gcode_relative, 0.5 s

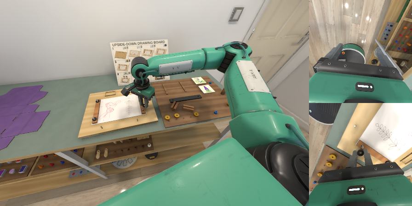R 501 -129 82, 0 0 -100, 81 59 -1, 22. L 200 603 43, 0 -1 -100, 98 -19 0, 110. Base. Head -23 46. Camera 127 -30 487, 64 -28 -72, -39 -92 0

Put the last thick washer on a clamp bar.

T1 G91 G1 X3.2 Y7.9 Z-3.0 A0.0 B-0.4 C0.3 S0.4
